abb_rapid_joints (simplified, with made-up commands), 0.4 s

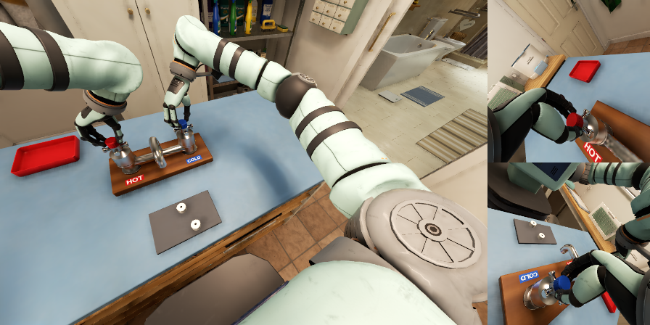R joints 90 40 -58 60 157 -115 -40, 559 -95 146, 0 1 -100, -50 87 1, 22, tips 12 21 104, 20 56 106, 5 55 106. L joints 127 28 -114 77 140 -112 174, 560 85 144, 0 0 -100, -27 -96 0, 22, tips 12 -22 105, 20 -55 105, 6 -56 105. Torso joints 212. Base. Camera 149 -41 466, 49 -36 -79, -49 -87 8
T_ROB_R: MoveAbsJ [90.2,40.5,-57.6,60.3,156.7,-114.5,-40.2], v10, fine, tool0;
T_ROB_R: g_MoveTo 21.8;
T_ROB_R: Set_thumb [11.9,21.0,104.3];
T_ROB_R: Set_index [20.1,55.5,105.9];
T_ROB_R: Set_middle [5.3,55.3,106.2];
T_ROB_L: MoveAbsJ [127.1,28.0,-114.3,76.5,140.5,-112.3,173.7], v10, fine, tool0;
T_ROB_L: g_MoveTo 21.5;
T_ROB_L: Set_thumb [11.8,-21.8,104.6];
T_ROB_L: Set_index [20.4,-55.4,105.2];
T_ROB_L: Set_middle [5.5,-56.4,105.2];
Set_torso [212.0];
Set_base [0.0,0.0,0.0];

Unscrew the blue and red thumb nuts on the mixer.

T_ROB_R: MoveAbsJ [89.3,42.4,-57.4,63.7,153.9,-109.7,-37.1], v40, fine, tool0;
T_ROB_R: g_MoveTo 34.8;
T_ROB_R: Set_thumb [11.9,13.6,104.2];
T_ROB_R: Set_index [20.1,65.3,104.9];
T_ROB_R: Set_middle [5.8,65.1,105.2];
T_ROB_L: MoveAbsJ [126.9,29.4,-112.9,79.0,136.9,-111.0,171.0], v30, fine, tool0;
T_ROB_L: g_MoveTo 33.2;
T_ROB_L: Set_thumb [12.7,-14.2,104.5];
T_ROB_L: Set_index [20.3,-62.8,105.1];
T_ROB_L: Set_middle [6.0,-63.9,105.2];
